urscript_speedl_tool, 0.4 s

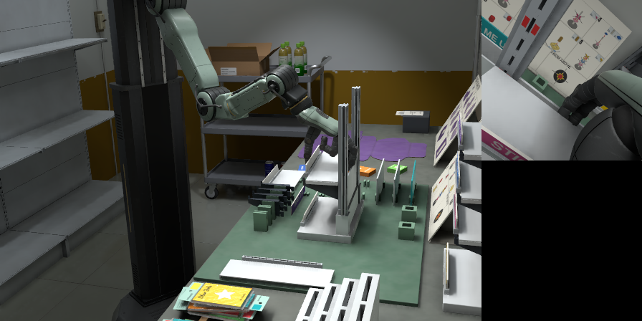R 218 517 1598, -2 100 -2, 96 1 -30, 89, tips 20 3 149, 30 111 150, 9 111 150, -14 52 68. Base. Camera 705, -1 30 95, 100 5 0

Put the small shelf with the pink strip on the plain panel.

speedl(in_tool([0.002, -0.001, 0.009, -0.01, 0.00, 0.00]), a=5)
rq_move(73)
set_thumb([0.000, -0.042, 0.000])
set_index([0.002, 0.023, -0.001])
set_middle([0.001, 0.022, 0.002])
set_ring([0.000, 0.000, 0.000])
set_base([0.000, 0.000, 0.000])
